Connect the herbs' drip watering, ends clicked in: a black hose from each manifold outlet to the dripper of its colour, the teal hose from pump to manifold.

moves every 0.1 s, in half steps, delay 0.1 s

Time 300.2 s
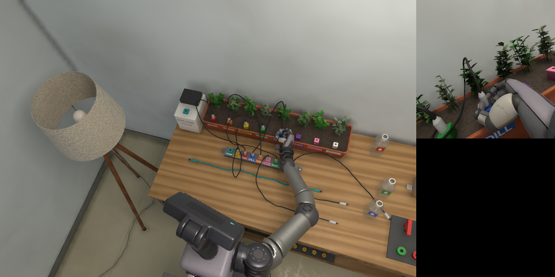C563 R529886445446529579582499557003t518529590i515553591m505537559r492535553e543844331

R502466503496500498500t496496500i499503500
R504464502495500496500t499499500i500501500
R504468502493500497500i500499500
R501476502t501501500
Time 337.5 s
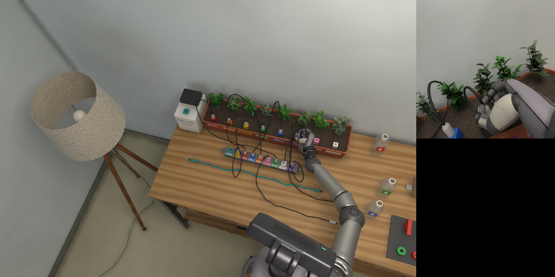C563 R550879439438533571575500566000t515527590i517541591m505537561r492534555e583843326

Rt501513494i503489492m500500497
Rt500509497i502492495m500500497r500500498
Rt500509496r500500498
Rt500510496i502491494m500500497r500500498
Ri502490493r500500498
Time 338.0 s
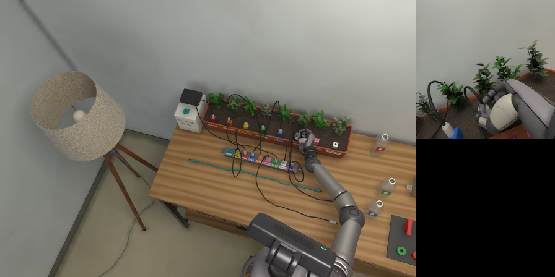C563 R550879439438533571575500566000t515528590i516541591m506537557r492534551e583843326

Rt500511495m500500498r500500498
Rm500500498r500501498
R498502501t500512494i502489492m500500498r500501498
R498508501t501512494m500501498
R499512503t501513494r500501499
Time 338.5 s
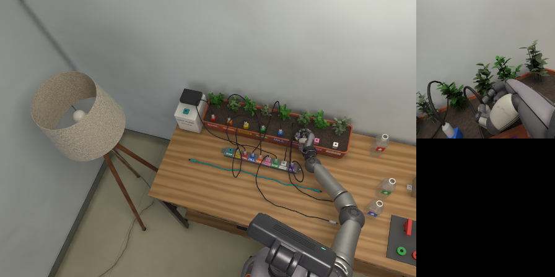C563 R550879439438533571575500566000t515528590i517541591m506537554r492535548e583843326

R501516502t501514493i503488491
R501520502t501515492i503486489
R501524502t501517491i503485488
R500528500t502519490i504484487
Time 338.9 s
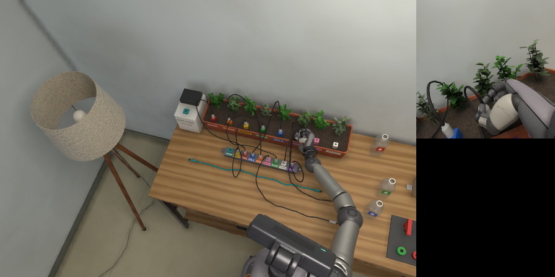C563 R550880440437533571575500566000t516528590i516541591m506538553r492536547e582844326

R500532500i504483487
hold
hold
R498530501
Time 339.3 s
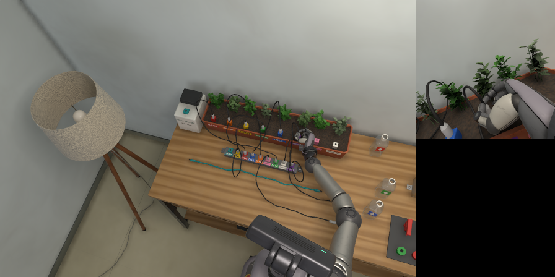C563 R550880440438533571575500566000t516528589i517541590m506538553r492536547e581844327

hold
hold
hold
R500532500t502522488i505481484
R500534500t502522487i505481483
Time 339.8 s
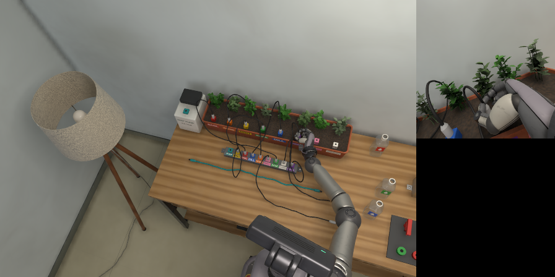C563 R550880440438533571575500566000t516529589i517541590m506538553r492536547e581844327

R499538498
R499540498
hold
hold
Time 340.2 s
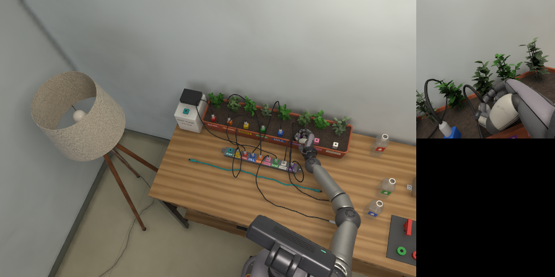C563 R550881440438533571575499566000t516529588i517541590m506538553r492536547e580845327

hold
R500520500i505481484e500514493
R499510498t501515493i503488491m500500502r500500501
R497502499t499502501i500504499m500499503r500499504
